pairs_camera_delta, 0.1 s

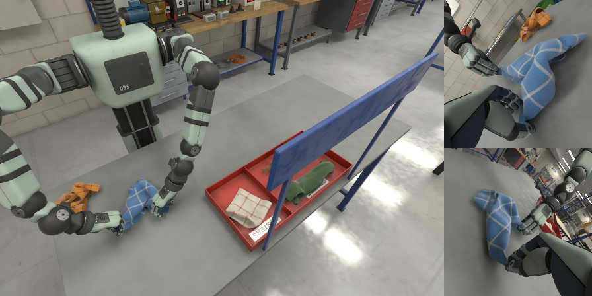R -347 264 744, 0 69 72, 86 -37 35, 0, tips 13 30 106, 18 41 105, 4 41 107, -11 38 102. L -213 219 840, 0 69 72, 78 -45 43, 39, tips 13 -14 105, 18 -65 105, 3 -64 105, -10 -65 103. Base. Camera 770, -1 -69 -72

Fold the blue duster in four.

R: position x=+0 y=+0 z=+0 thumb thumb_x=+3 thumb_y=+35 thumb_z=-17 index index_x=-2 index_y=-19 index_z=-10 middle middle_x=+0 middle_y=-12 middle_z=-7 ring ring_x=+0 ring_y=+0 ring_z=+0 | L: position x=-1 y=+1 z=+1 grip=-1 thumb thumb_x=+0 thumb_y=+0 thumb_z=+0 index index_x=+0 index_y=+0 index_z=+0 middle middle_x=+0 middle_y=+0 middle_z=+0 ring ring_x=+0 ring_y=+0 ring_z=+0 | base forward=+0 left=+0 turn_left=+0.0
